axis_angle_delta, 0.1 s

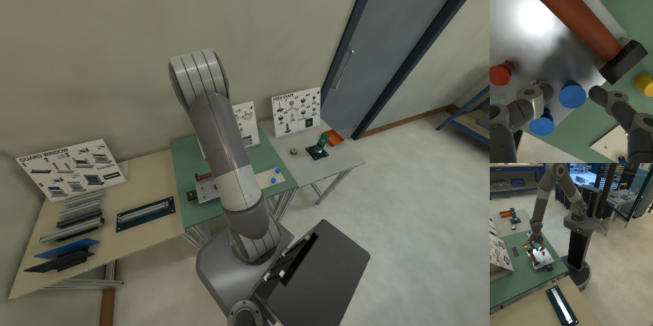R 419 -178 79, 1 -8 -100, 27 -96 8, 42, tips 0 -33 176, 30 123 159, 0 31 178, -30 122 159. Base. Head -45 53. Camera -8 104 885, 42 -43 -80, -71 -70 0

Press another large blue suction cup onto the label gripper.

position: 0.0 0.0 0.0; gripper: 4.2; thumb: 0.0 0.0 0.0; index: 0.0 0.2 -0.2; middle: 0.0 0.0 0.0; ring: 0.0 0.2 -0.1
base: 0.0 0.0 0.0
